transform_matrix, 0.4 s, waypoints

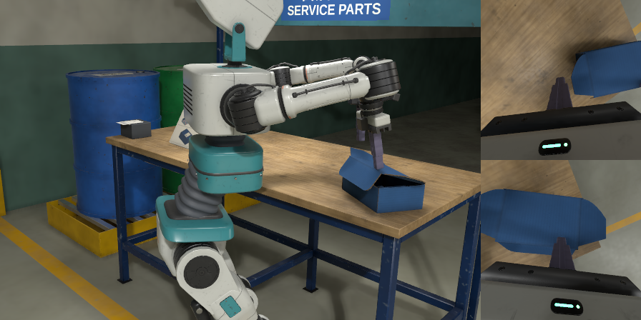R 509 -79 137, 21 -1 -98, -4 -100 0, 0. L 586 187 160, 0 -10 -99, -4 -99 10, 0. Base. Camera -267 -1378 542, 24 93 -26, 97 -25 1
right matrix: 0.976 -0.037 0.214 0.509 -0.035 -0.999 -0.011 -0.079 0.215 0.003 -0.977 0.137; gripper: 0.000
left matrix: 0.999 -0.039 -0.002 0.586 -0.039 -0.994 -0.102 0.187 0.002 0.102 -0.995 0.160; gripper: 0.000
base: 0.000 0.000 0.000

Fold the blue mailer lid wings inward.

right matrix: 0.977 -0.037 0.208 0.558 -0.035 -0.999 -0.011 -0.085 0.208 0.003 -0.978 0.201; gripper: 0.003
left matrix: 0.999 -0.038 -0.003 0.586 -0.038 -0.994 -0.102 0.188 0.001 0.102 -0.995 0.160
